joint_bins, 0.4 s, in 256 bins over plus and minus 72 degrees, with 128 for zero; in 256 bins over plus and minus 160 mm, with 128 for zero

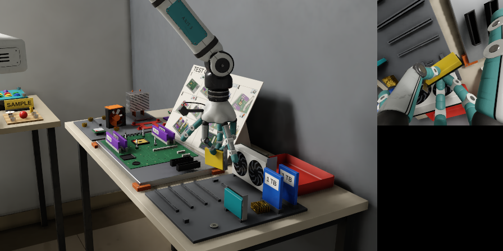R joints 26 67 73 0 40 -29, 627 -279 111, 0 0 -100, 100 4 0, 8, tips 0 -12 146, 110 -36 131, 7 11 146, -6 10 146, -110 -36 132. Torso joints 862. Base. Camera -169 -1200 555, 58 76 -29, 80 -60 0

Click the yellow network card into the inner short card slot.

112 117 141 129 127 83 45 128 135 119 122 130 132 124 122 120 132 122 120 135 130 134 128 128 128 128
